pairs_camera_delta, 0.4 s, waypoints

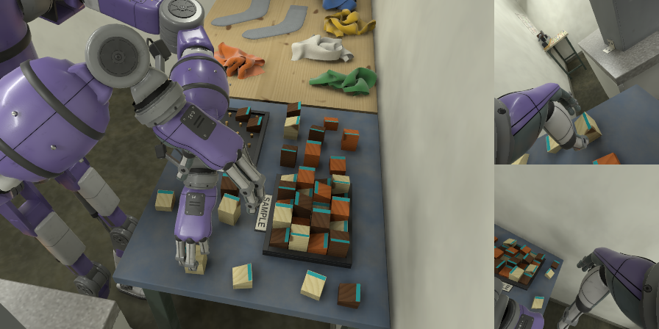R -41 28 567, 1 70 71, 94 23 -24, 96, tips 15 -12 123, 21 106 124, 4 106 125, -13 107 122. L -105 163 769, 1 70 71, 10 -71 70, 50, tips 15 -14 124, 24 -79 125, 6 -79 125, -10 -40 66. Base. Camera 730, -1 -70 -71

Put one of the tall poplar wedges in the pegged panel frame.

R: position x=+0 y=+0 z=+0 | L: position x=+0 y=+15 z=+16 grip=-16 thumb thumb_x=+1 thumb_y=-8 thumb_z=+0 index index_x=+0 index_y=+9 index_z=+0 middle middle_x=+0 middle_y=+8 middle_z=-1 ring ring_x=+0 ring_y=+0 ring_z=+1
